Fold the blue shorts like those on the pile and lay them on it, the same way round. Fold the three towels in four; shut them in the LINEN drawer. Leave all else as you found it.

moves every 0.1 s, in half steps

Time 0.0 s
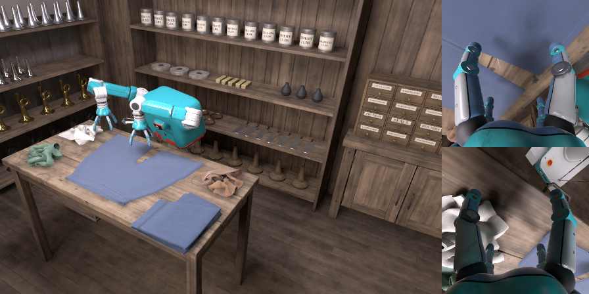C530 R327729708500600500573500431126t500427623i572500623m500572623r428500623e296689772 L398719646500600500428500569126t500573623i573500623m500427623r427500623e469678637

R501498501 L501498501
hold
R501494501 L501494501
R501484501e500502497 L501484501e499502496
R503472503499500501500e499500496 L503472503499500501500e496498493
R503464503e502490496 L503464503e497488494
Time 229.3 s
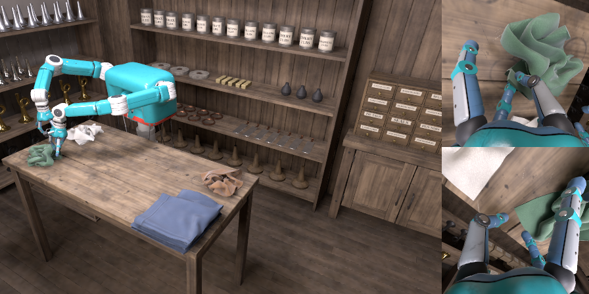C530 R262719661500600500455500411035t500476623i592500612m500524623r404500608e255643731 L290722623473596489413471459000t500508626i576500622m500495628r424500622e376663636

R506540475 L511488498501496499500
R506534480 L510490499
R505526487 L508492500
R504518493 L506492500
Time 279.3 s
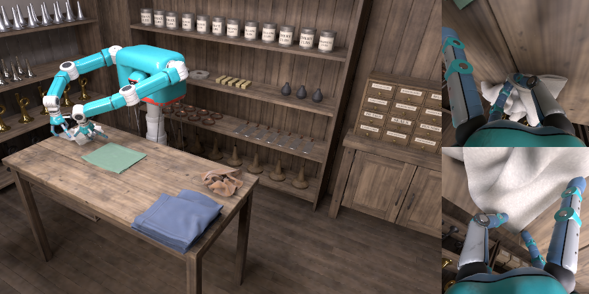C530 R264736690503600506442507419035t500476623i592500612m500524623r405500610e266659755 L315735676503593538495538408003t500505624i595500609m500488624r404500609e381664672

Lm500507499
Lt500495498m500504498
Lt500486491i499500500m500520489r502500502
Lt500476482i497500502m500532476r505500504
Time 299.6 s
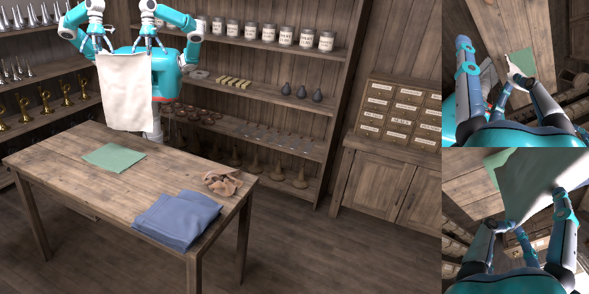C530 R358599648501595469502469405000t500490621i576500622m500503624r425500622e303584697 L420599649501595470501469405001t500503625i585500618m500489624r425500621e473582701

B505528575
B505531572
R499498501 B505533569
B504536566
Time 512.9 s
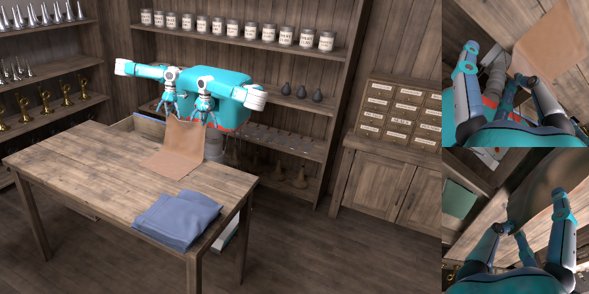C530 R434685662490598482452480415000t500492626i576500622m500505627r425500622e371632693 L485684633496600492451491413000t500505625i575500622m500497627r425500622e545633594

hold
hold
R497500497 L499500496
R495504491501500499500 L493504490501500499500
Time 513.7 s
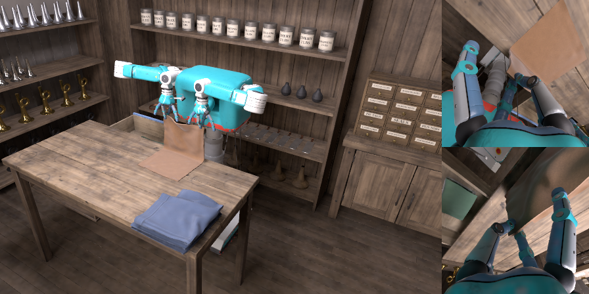C530 R431688657492599487451485414000t500492626i576500622m500504627r425500622e369636694 L481687628497600495451494413000t500505625i575500622m500497627r425500622e545637593

R477514470507502496500 L478516468504502496500
R477516470507502496500 L478514468506502497500
R480516470507500496500 L478514465506502497500
R481514468509500495500 L478516465504500496500
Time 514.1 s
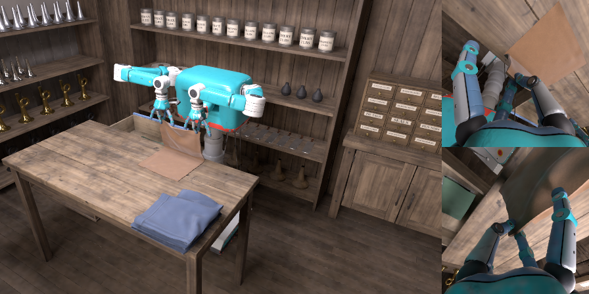C530 R426692650496600493450491414000t500492626i576500622m500504627r425500622e368640694 L476691620500600500449500414000t500505625i575500622m500497627r425500622e543641592

R478514468509502495500 L478516468503500497500
R477514470507502496500 L478514468504502499500
R478516471507502496500 L478514468506502497500
R481518471507500496500 L478516468506500497500
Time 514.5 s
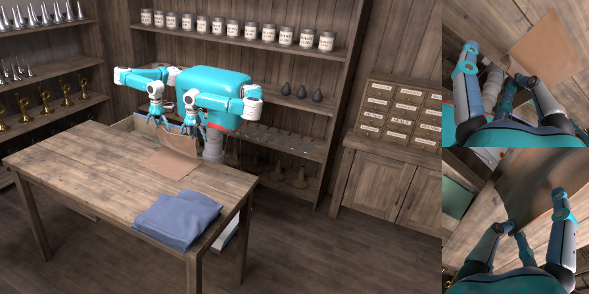C530 R421695643499600499448499414000t500492626i576500622m500504627r425500622e368644692 L471694613502600504449504414000t500505625i575500622m500497627r425500622e540645592

R481520471509500495500 L480520470506500497500
R482522473509502495500 L480522470504502496500
R482524473507502496500 L481524471504502496500
R482526475506502495500 L482524473506502497500
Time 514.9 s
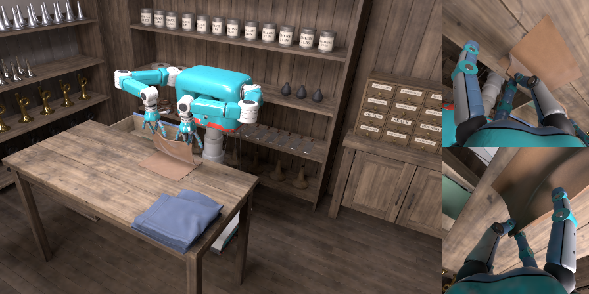C530 R417701636503600505448506415000t500492626i576500622m500504627r425500622e370649690 L466700606505600508448509415000t500505625i575500622m500497627r425500622e536648592

R484526477506502495500 L484528474507500496500
R485526478507500496500 L485530475507500496500
R485528478507500496500 L484530477506502497500
R484528477507502496500 L484528477506502497500
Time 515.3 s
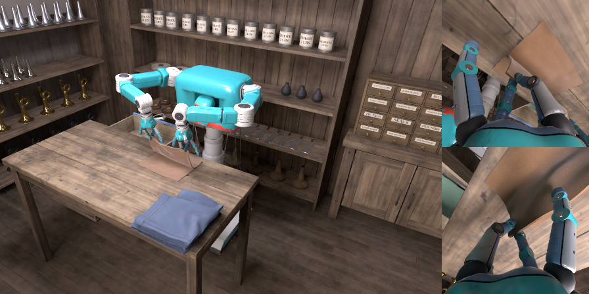C530 R414707631507599511448513416000t500492626i576500622m500504627r425500622e371653687 L463707601507599513448515416000t500505625i575500622m500497627r425500622e532653592

R484530477507500496500 L484530477506500495500
R485530478507500496500 L485530475506500495500
R485530478507502496500 L484530474506502497500
R485528478507502496500 L485528475506502497500
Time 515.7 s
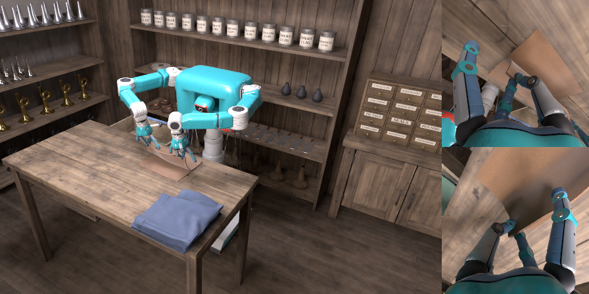C530 R410714626511598517448520417000t500492626i576500622m500504627r425500622e374658683 L459714595511598518448521417000t500505625i575500622m500497627r425500622e526658594

R485528478507500496500 L485530478506500495500
R486530480507500496500 L485532478506500495500
R488534481506500497500 L486534480506502497500
R491534484506500497500 L489536483506502497500
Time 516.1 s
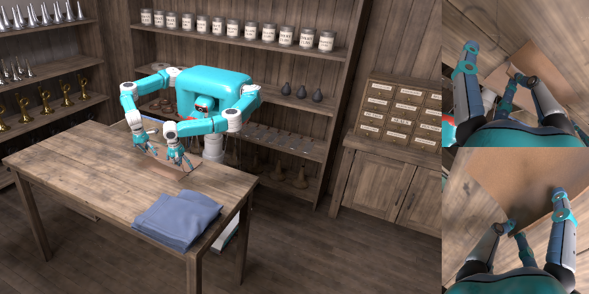C530 R407721621514597522448526418000t500492626i576500622m500504627r425500622e379663679 L456721590514596522448526419000t500505625i575500622m500497627r425500622e518662597

R492534486507500496500 L491536484507500496500
R492534488507502496500 L491536487506500495500
R493534490504500496500 L492534488504500496500
R495528491503500497500 L495530491504500496500
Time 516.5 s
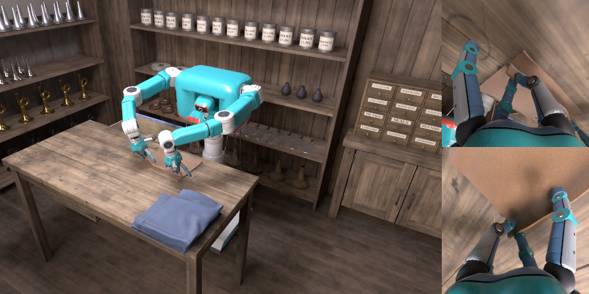C530 R406729618517595527449532420000t500492626i576500622m500504627r425500622e385668675 L454729587517595527449532420000t500505625i575500622m500497627r425500622e510667602

R496520493503500497500 L497522494
R497514497 L497514497501500499500
L499504499
L500500500
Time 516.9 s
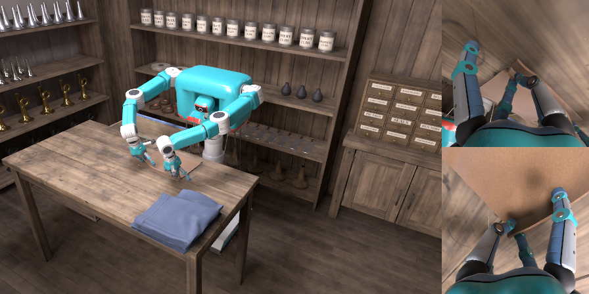C530 R405733617519594528449534421000t500492626i576500622m500504627r425500622e387671674 L453733586518594529449534421000t500505625i575500622m500497627r425500622e506670605

L501498501500500500500
hold
hold
L501496501
hold
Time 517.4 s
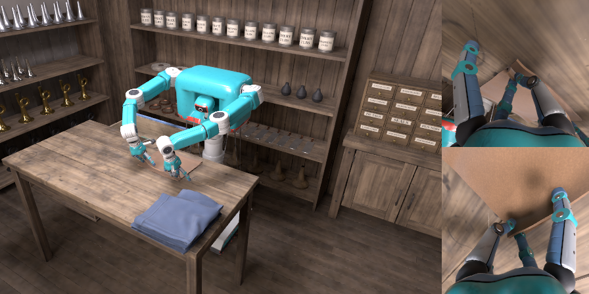C530 R405733617519594528449533420000t500492626i576500622m500504627r425500622e387671674 L453733586518594529449534421000t500505625i575500622m500497627r425500622e506670606

R500498500503500500500
L501496501
R501496501500500500500
hold
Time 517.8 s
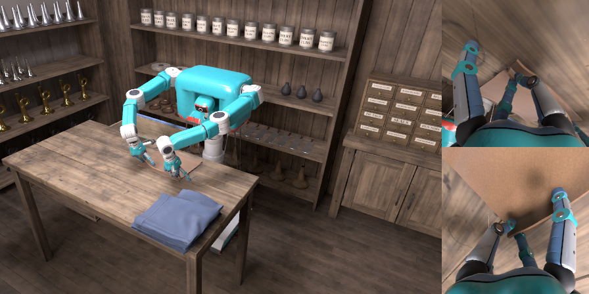C530 R405733617519594528449534421000t500492626i576500622m500504627r425500622e388671673 L453733586518594529449534421000t500505625i575500622m500497627r425500622e506670606

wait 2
Rt500529478i502500499m500460467r498500499 Lt500474480i502500499m500539467r497500499
Rt500511490i510500495m500479484r490500495 L501496501t500491491i510500495m500520485r492500496
Rt500490496i515500491m500504494r488500494 Lt500513498i512500494m500495495r485500492
Rt500483499i513500491m500518496r485500491 Lt500520499i515500491m500482496r483500490
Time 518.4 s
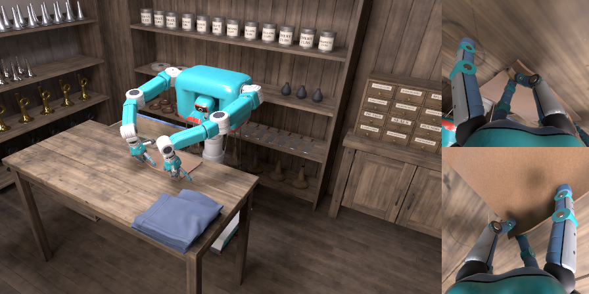C530 R405733617519594528449534421000t500491624i584500618m500504626r417500619e388671673 L453733586518594529449534421000t500508623i583500618m500496626r419500619e506670605

Rt500481499i508500494m500526496r490500493 Lt500521500i511500492m500474496r485500490
Ri506500496m500524499 Lm500476498
Rt500495499m500512500r496500497 Lt500504500m500488500
Rt500501500m500503501r497500497 Lt500499500i505500496m500497501
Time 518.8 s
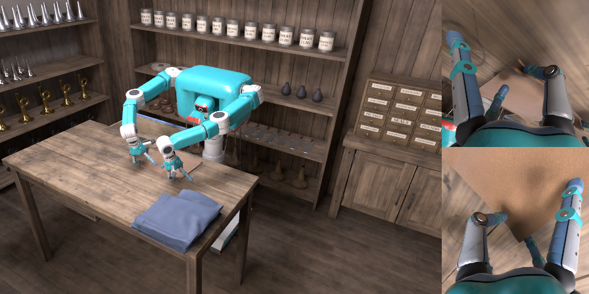C530 R405733617519594528449534421040t500473623i591500613m500527622r408500612e388671673 L453733585518594529449534421041t500528623i591500613m500473622r404500609e506670606

R501496501t500502500i505500495r497500497 L501496501
R500494500r497500497 L500494500
Li503500497
R500494500 L499494501
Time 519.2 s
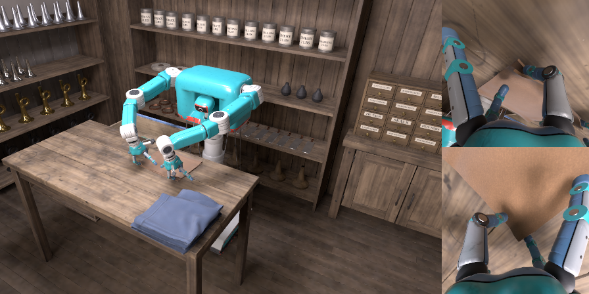C530 R405733617519594528449534421038t500474623i595500609m500526623r405500609e388671673 L453733585518594529450534421039t500526623i595500610m500474623r404500609e505670606

R501494501i501500500r499500499 L500494500
R501492501 L500494500i503500497
L501494501i503500497
R499496501 L501494501
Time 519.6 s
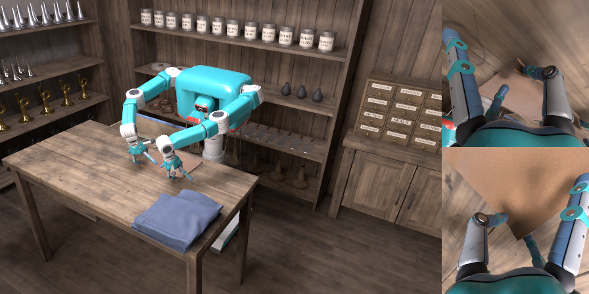C530 R405732617519594528449534421038t500474623i597500608m500526623r404500608e388670673 L453732585518594529449534421039t500526623i594500611m500474623r404500609e505669606

R499496501
hold
hold
hold
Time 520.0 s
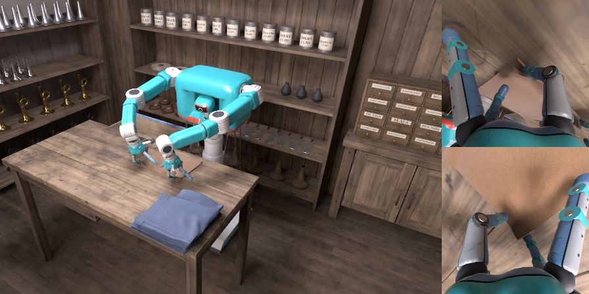C530 R404732617519594529449534421038t500474623i596500609m500526623r404500608e388670673 L453732585518594529449534421039t500526623i594500611m500474623r404500609e505669606

R501490501t500494500m500506500 L500488500t500506500m500494500
R500480500499500501500e496482501 L499476499499500501500
R500468497496500504500m500505500 L497460497496502504500m500495500
R500458497494500505500 L497450497494504505500
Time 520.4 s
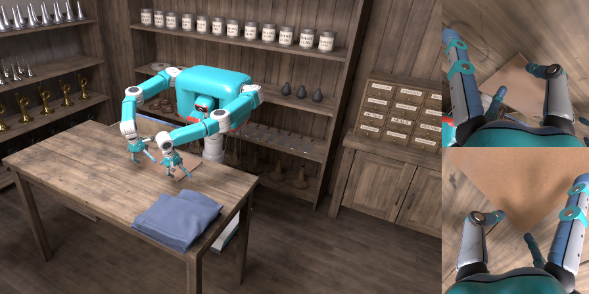C530 R404727616517595527449531420049t500469623i596500609m500531623r404500608e387667673 L452726584517595527448532421049t500532623i594500611m500469623r404500609e506667605

R504450504493496504500 L496444496491510508500
R507448510491490503500 L494446497491518508500
R515454522490484504500 L496456501493524510500
R520464533490480504500 L496470504494528508500
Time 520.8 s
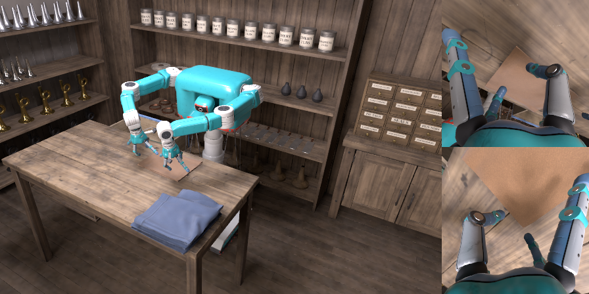C530 R406718619512597521455524414049t500469623i596500609m500532623r404500608e381661677 L451717584514597519435523427050t500532623i594500611m500468623r404500609e510660601

R523472539489478502500 L497478503494530508500
R526476539490476501500 L496480504494532508500
R527478540490476501500 L497480503495532510500
R526478539490476501500 L498480504495530510500
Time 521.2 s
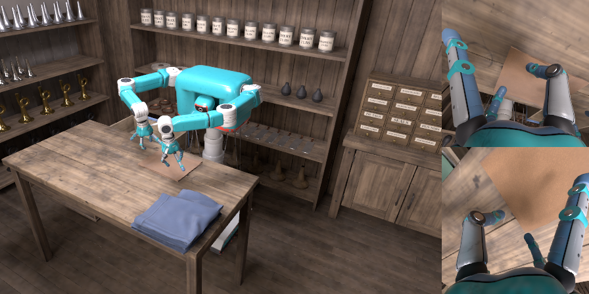C530 R411713627507599515471516406049t500469623i596500609m500532623r404500608e375658683 L450713584511599512419516444050t500532623i594500611m500468623r404500609e513657600

R524478540491476503500 L498478504494530508500
R524478540491476503500e484482518 L496478504496530507500
R524478540490476501500e482480522 L496478504497530508500
R524478540490476501500 L497480503495530510500
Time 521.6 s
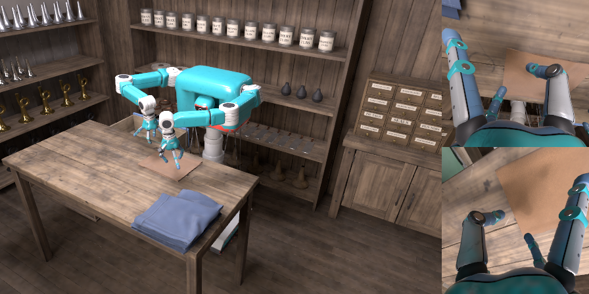C530 R416709636503600508488509401049t500469623i596500609m500532623r404500608e370654688 L449709584507600507407509463050t500532623i594500611m500468623r404500609e516655598

R526476539490476501500 L497478503494532508500
R526482539491476503500 L497482506494530508500
R526482533493476501500 L496480504494530508500
R530484526493476501500 L496484507496532507500
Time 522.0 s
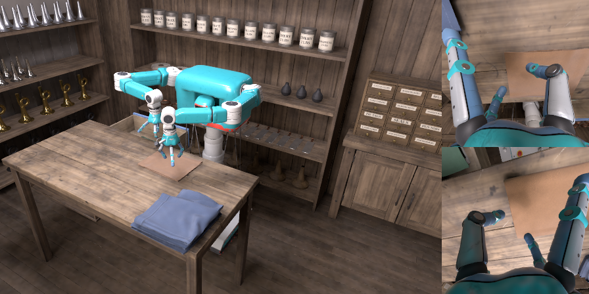C530 R422706643501600502507502400049t500469623i596500609m500532623r404500608e368652691 L448705585502600501401502486050t500532623i594500611m500468623r404500609e518652597

R533488515496476501500 L488490514498532504500
R535494505497474500500 L484494518500530503500
R535498497500474500500 L478498521500532503500
R538500491500474500500 L478500523500532500500
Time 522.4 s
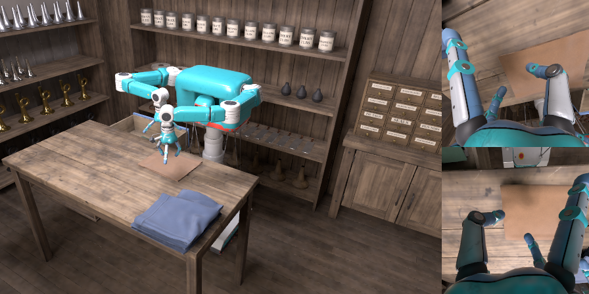C530 R429705643500600500526500403049t500469623i596500609m500532623r404500608e371651688 L444705588500600500401500510050t500532623i594500611m500468623r404500609e517652598

R540500490500474500500 L477500525500532500500
R538500491500474500500 L477500525500532500500
R538500491500474500500 L478498523500532500500
R538500491500474500500 L478500523500532500500
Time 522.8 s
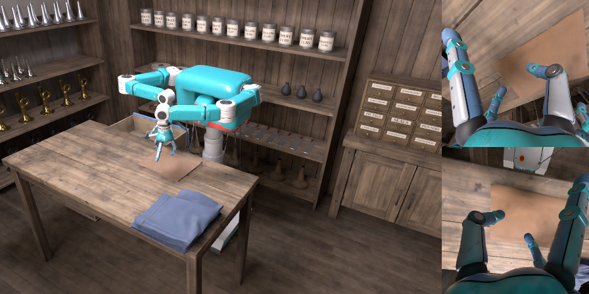C530 R437706641500600500544501410049t500469623i596500609m500532623r404500608e376652682 L439706593500600501406500534050t500532623i594500611m500468623r404500609e512652601

R538500491500474500500 L478500523500532500500
R538502491500476500500 L477500525500532500500
R540502490500476500500 L478500523500532500500
R538500491499474499500 L477500522499532501500
